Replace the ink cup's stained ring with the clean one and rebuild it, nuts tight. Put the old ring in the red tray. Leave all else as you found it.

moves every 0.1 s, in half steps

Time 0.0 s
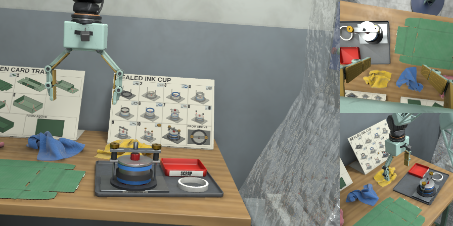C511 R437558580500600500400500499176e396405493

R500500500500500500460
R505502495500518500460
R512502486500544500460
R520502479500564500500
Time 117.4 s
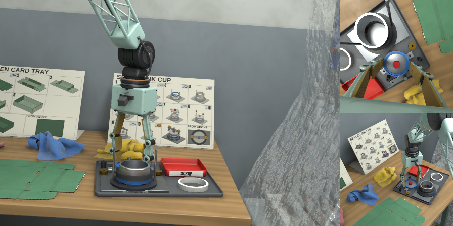C511 R476603581501600500414500552097e426439509

hold
R500502500500500500512
hold
hold
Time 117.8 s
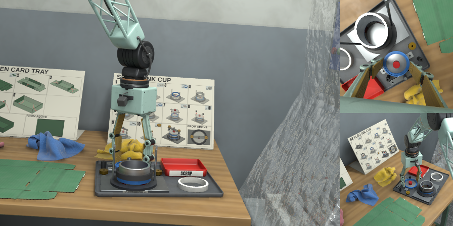C511 R476603581501600500414501552100e426439509

hold
hold
hold
R500494500
R500482500
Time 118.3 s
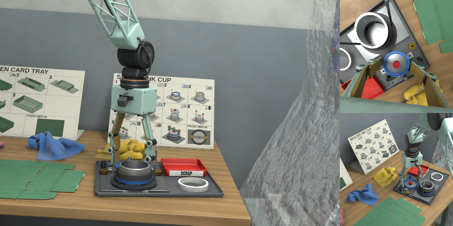C511 R476603581501600500414501552109e426439509

R500460498500500500509
R501436494
R503422480
R505416466
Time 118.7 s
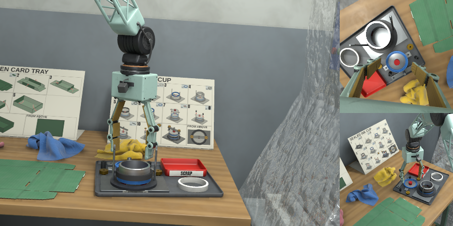C511 R476592580501600500414501552117e424430503

R508422449
R510430435
R512440425
R513448419
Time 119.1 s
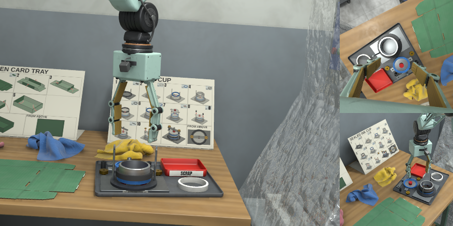C511 R478574566501600501414501551118e422416491

R513480421
R511526431
R508564453
R504576476
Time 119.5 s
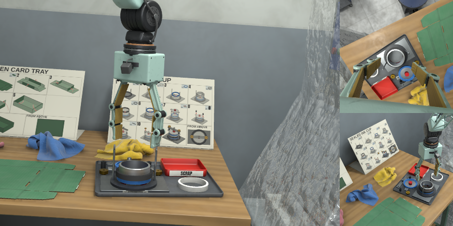C511 R480577551501600501414500551118e424412484

R501568492
R502550498
R500526500
R500508500
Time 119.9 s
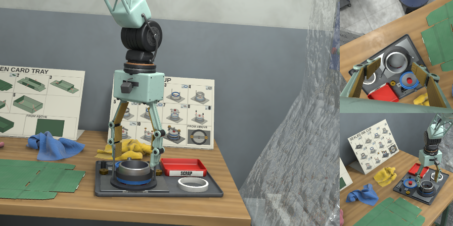C511 R481589550500600500414500552118e428418488

hold
hold
hold
R500512500
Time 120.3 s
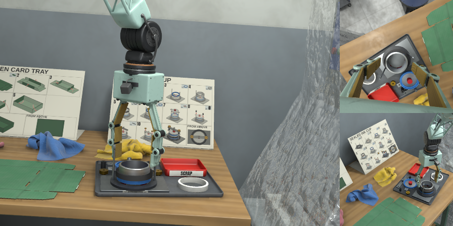C511 R481589550501600500414501552118e428418488

R500522500
R500534502500500502500
R500536500
R500530500
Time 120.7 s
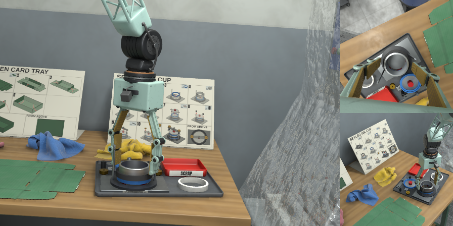C511 R481595550500600499414500551118e430422491

R500518500
R500508500
hold
hold
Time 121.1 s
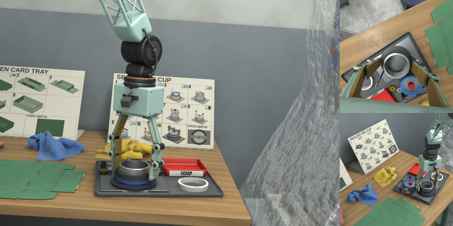C511 R481598550500600500414500552118e431424492

R500500500500500500478
hold
hold
hold
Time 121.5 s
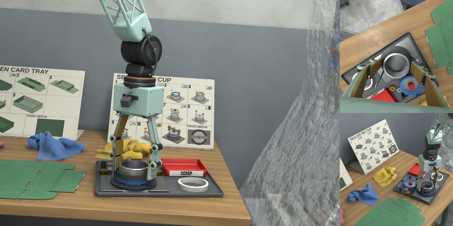C511 R481598550500600500414500551105e431424492

hold
hold
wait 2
R500486500
R500468500
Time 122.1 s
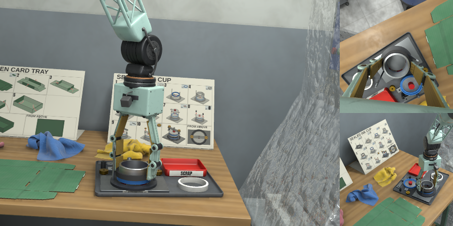C511 R481597550500600500414500552105e431423491

R498450500
R500440500
R500422500500500500500
R499410508
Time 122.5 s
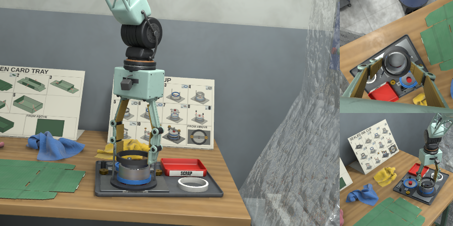C511 R480586550500600500414500552105e426415486

R495414532
R493436560
R489486581
R485530593
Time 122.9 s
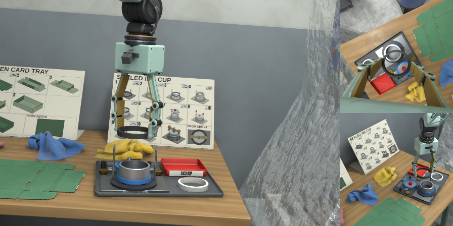C511 R479570561500600499414500552105e422414488

R486564591
R487574579
R492586562
R493592541
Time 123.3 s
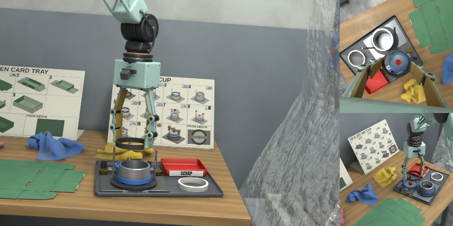C511 R476586578499600498414501552105e424429503

R495580521
R499558508
R500536502
R498522500
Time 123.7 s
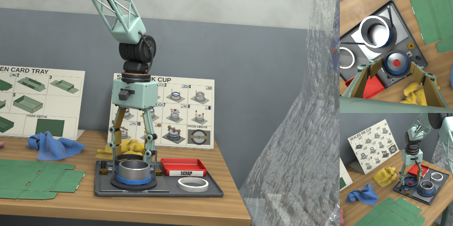C511 R476598581500600499414500552105e426437508

R498510500
hold
R500502500
hold
R500502500500500500512
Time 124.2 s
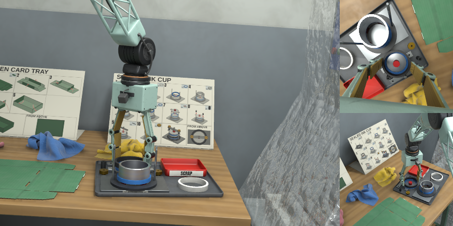C511 R476600581500600500414500552105e426437508

hold
hold
hold
R500498500
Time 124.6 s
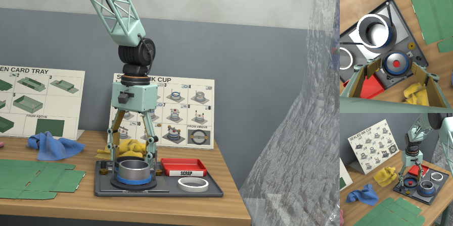C511 R476600581500600500414500552117e426438508

R500488500
R500470500
R500446500
R501428496500500500494
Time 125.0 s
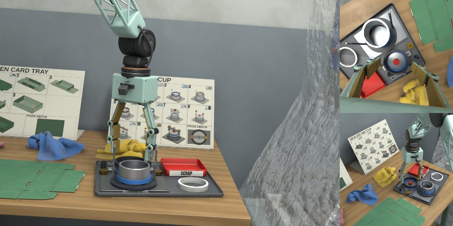C511 R476592581500600501414500552117e425434506

R502414486
R504410472
R508418453
R511434431
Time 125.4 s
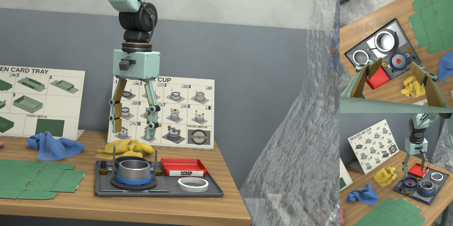C511 R477574573501600501414500551111e421421496

R516454415
R514474411
R514510415
R511542429
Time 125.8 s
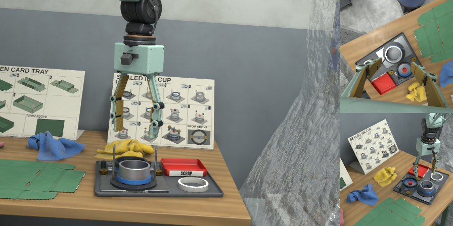C511 R480571554501600502414499552111e422410484

R509568457
R503574480
R501562494
R502538498
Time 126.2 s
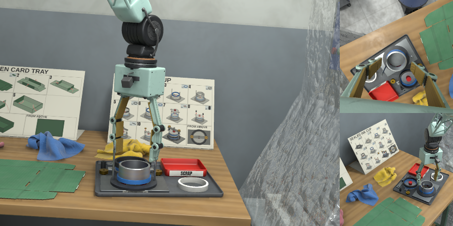C511 R481585550500600500414499552111e427416486

R500514500
hold
hold
R500500500
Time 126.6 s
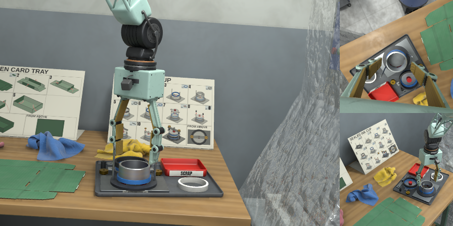C511 R481586550500600500414500552111e428417487

R500504500
R500516500
R500532500
R500550500
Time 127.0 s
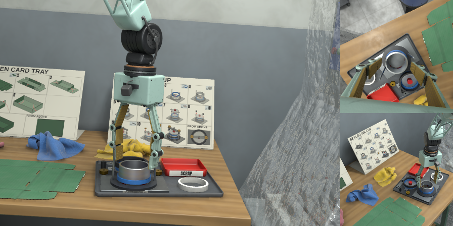C511 R481591550500600500414500552111e429419489

R498556500
R500548500
R500530500
R500512498
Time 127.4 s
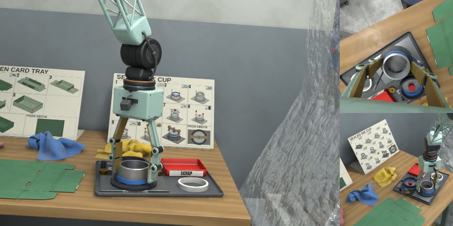C511 R481600550500600500414500552111e432425492

R500504500500500500500
hold
R500500500500500500479
hold
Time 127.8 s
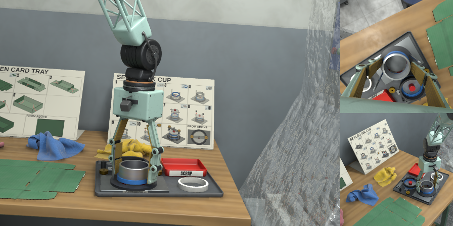C511 R481600550500600500414500552111e432425493

hold
hold
hold
hold
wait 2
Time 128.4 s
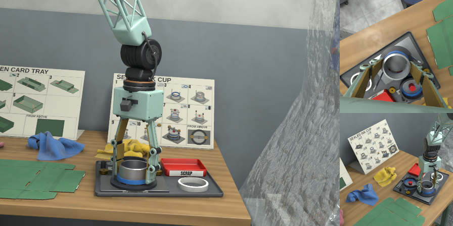C511 R481600550500600500414500552097e432425492

R500486500500500500490
R500466500
R498438500
R500418500
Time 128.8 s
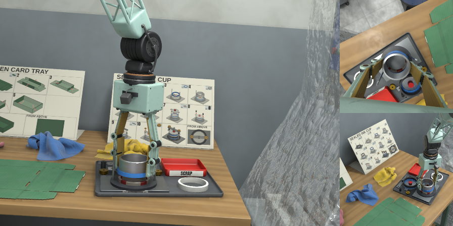C511 R481595550500600500414500552097e430421490

R500402502
R498400512
R494414538
R491438567
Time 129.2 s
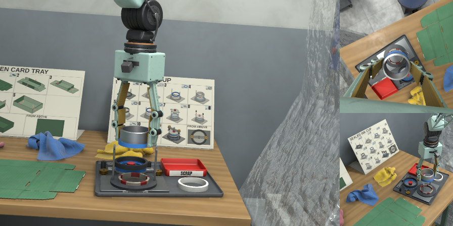C511 R480573554500600501414500552097e423411484

R488482589
R485518597
R486552591
R488568577
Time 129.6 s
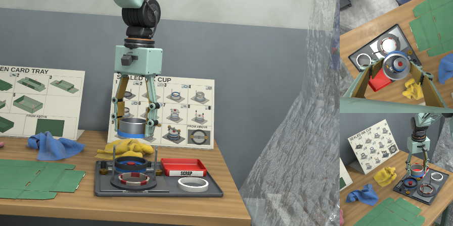C511 R477572571499600498414500552097e422421496

R491584555
R495588532
R498574514
R499554504
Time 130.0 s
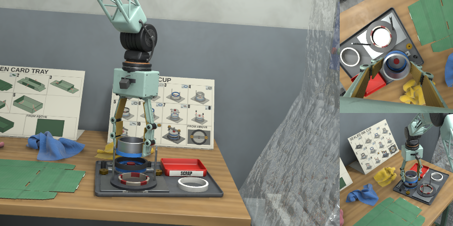C511 R476592581499600499414500552097e424433506

R500534500502500498500
R500520500
R498508500
hold
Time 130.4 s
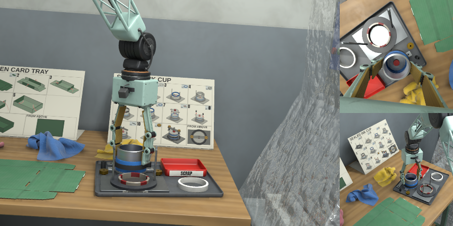C511 R476597581500600500414500552097e425436507

hold
R500500500
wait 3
R500500500500500500513
hold
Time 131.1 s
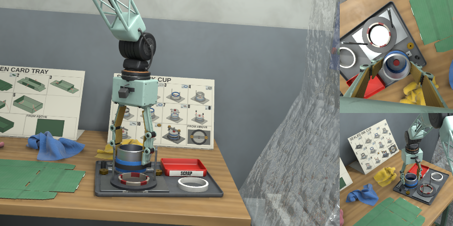C511 R476597581500600500414500552097e425436507

hold
hold
R500496500
R500482500
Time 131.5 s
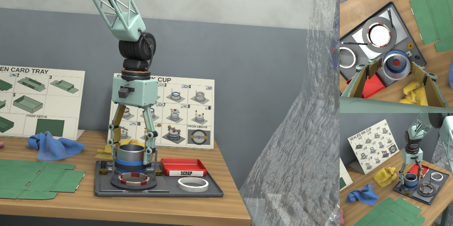C511 R476596581500600500414500552110e425435507

R500460498500500500492
R501432494
R503414482
R506410460
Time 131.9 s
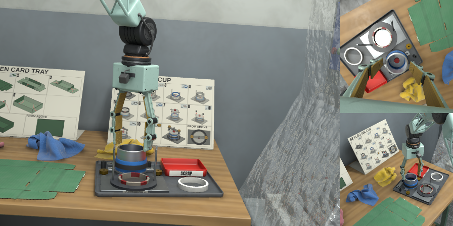C511 R476583579500600500414500552102e423427501

R509418441
R513432421
R514456409
R515490405
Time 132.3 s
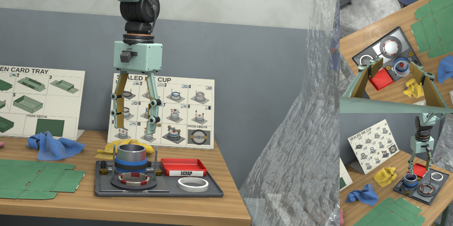C511 R478568563501600501414500552102e421412487

R513528417
R510570447
R506596475
R501602492
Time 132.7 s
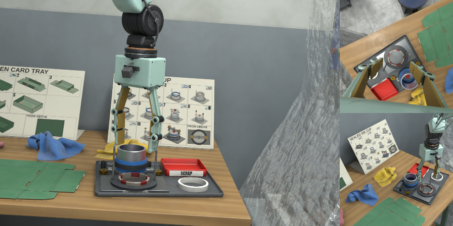C511 R481581551500600501414499552102e426414485

R500586498
R500562500
R500538500
R500514500
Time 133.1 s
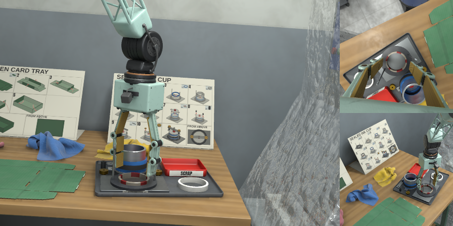C511 R481596550499600499414500552102e431423491

hold
hold
hold
R498512500
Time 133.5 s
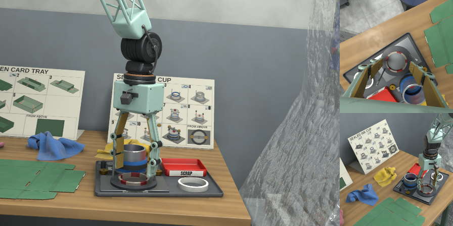C511 R481596550500600500414500552102e431423491

R498524500
R500528500
R500522500
hold
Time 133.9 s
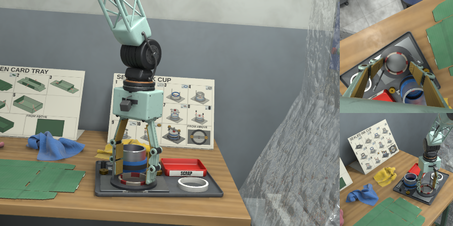C511 R480601550500600500414500552102e432426493

R500502500
hold
R500500500500500498480
R500502500
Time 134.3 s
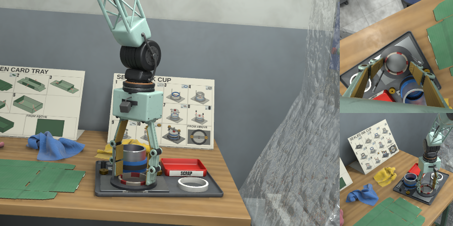C511 R481601550500600500414500552102e432426493

R500500500500500500500
hold
hold
hold
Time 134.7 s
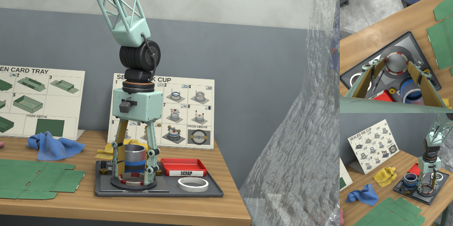C511 R481601550500600500414500552089e432426493

R500500500500500500491
hold
hold
R500484500
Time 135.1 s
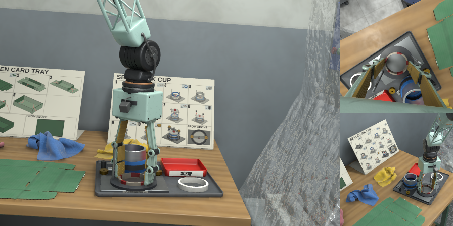C511 R480601550500600500414501552089e432426493

R500466500
R500436500
R500416500
R500398500500498502500
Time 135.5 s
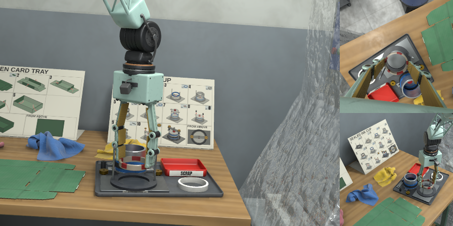C511 R480586550501600501414501552089e428418488

R502396502
R512400514498498502500
R526412530
R546454552
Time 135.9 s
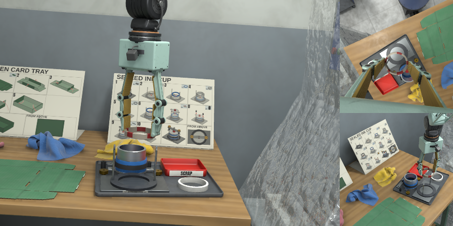C511 R483567553501600500414500550089e423409482

R562500571
R569538578500498500500
R567552575
R566556571
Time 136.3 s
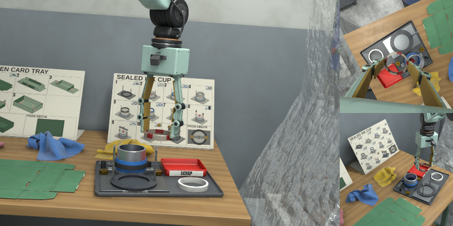C511 R498572571498600497413500550089e432426493

R564556571
R563556573
R563558573505498495500
R558560566
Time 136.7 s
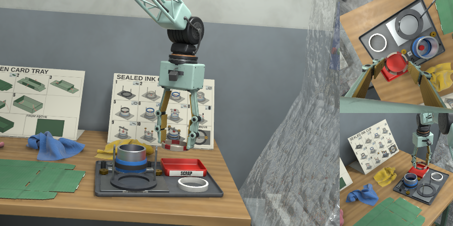C511 R512584586499600497413500549089e442449504

R548558554
R531550535
R516540517
R505522505
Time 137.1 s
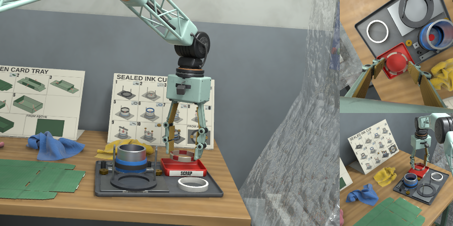C511 R517593592500600498413500549089e447465510

hold
hold
R500512500
R500528498502498502500
